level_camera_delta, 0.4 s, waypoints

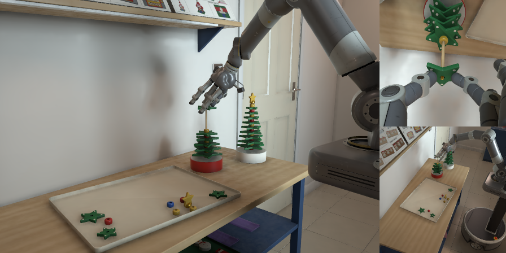R 91 175 1406, -43 83 36, -64 0 -77, 24, tips 0 -22 176, 30 94 177, 0 25 179, -30 94 176. Base. Camera 482, 0 20 98, 100 1 0

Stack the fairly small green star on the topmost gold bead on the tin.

R500538500500500500485t500509496i500500500m500483494r500500500 B500500500
